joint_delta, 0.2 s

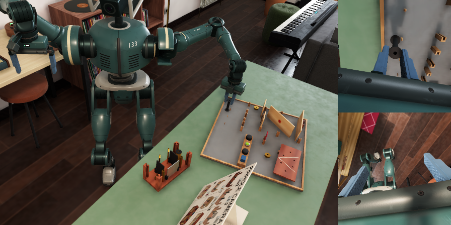R joints -17 140 41 91 -42 100 -149, 393 -276 395, 0 0 -100, 0 -100 0, 110. L joints 78 125 -89 118 -88 78 -45, 179 550 73, 0 0 -100, 61 79 0, 23. Torso joints 332. Base. Camera 1298 68 976, -75 12 -65, 10 99 7

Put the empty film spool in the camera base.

R499495497512496491504500 L522503509503501530501477 T506 B500500500
